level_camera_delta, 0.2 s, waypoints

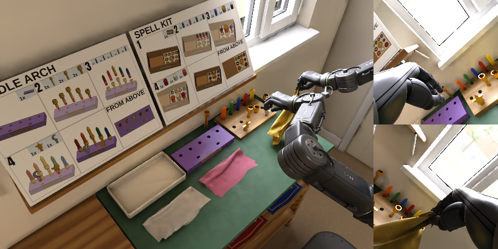R 468 815 997, -25 92 29, -60 -38 70, 0, tips 12 37 104, 18 42 106, 3 41 107, -11 38 102, -24 40 92. L 331 814 879, -25 92 29, 60 38 -70, 3, tips 12 -30 105, 18 -46 105, 3 -46 105, -11 -47 103, -23 -49 92. Base. Camera 1091, 0 72 70, 100 0 0

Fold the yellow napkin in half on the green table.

R486503518504500503500t507538473i496475486m503485490r500500500l500500500 L486504518504500503497t500494500i500505500m500505500r500506500l500506500 B500500500
